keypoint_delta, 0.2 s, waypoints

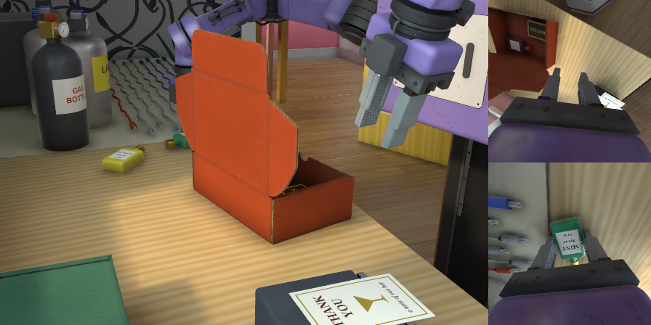R -108 370 1125, 0 100 0, 59 0 -81, 54. L 162 193 625, -17 95 26, 52 31 -80, 36. Base. Camera 1119, 0 36 93, 100 0 0

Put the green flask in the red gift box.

R500500500503500496497500504 B500500500
